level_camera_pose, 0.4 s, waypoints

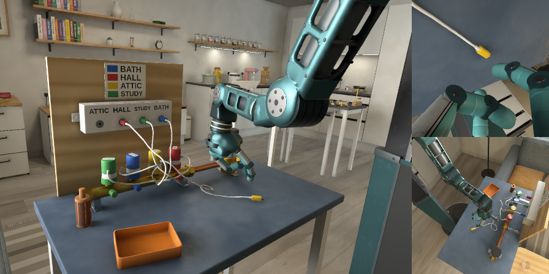R 128 311 762, 54 84 6, 83 -54 11, 37, tips 0 30 107, 22 13 153, -22 13 153. Base. Camera 395, 1 25 97, 100 -6 0
R532578441554584506583446511037t500500500i500500500m500500500 B500500500

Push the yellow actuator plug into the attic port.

R541586444554584495584446492037t500500499
